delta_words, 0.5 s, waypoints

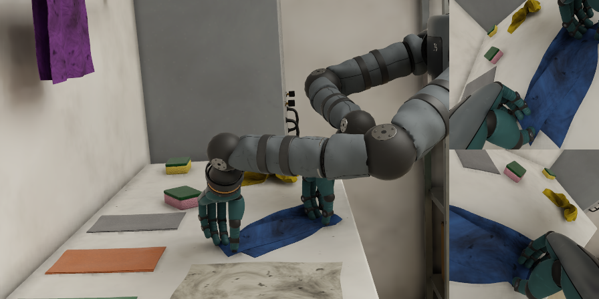R 163 385 1175, -4 100 -1, -46 -1 89, 23, tips 15 26 125, 21 64 125, 4 65 125, -13 61 121, -28 67 110. L -16 384 1062, -1 100 2, 16 2 -99, 19, tips 15 -28 124, 21 -62 126, 4 -62 125, -13 -61 122, -27 -68 110. Camera 401, -2 19 98, 100 8 0

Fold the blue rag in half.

R down 3 away 1 tipaway 0 close 23t500505500i500491500m500492500r500490500l500489500 L right 1 down 3 near 5 tipaway 0 close 16t500492500i500509500m500509500r500510500l500511500
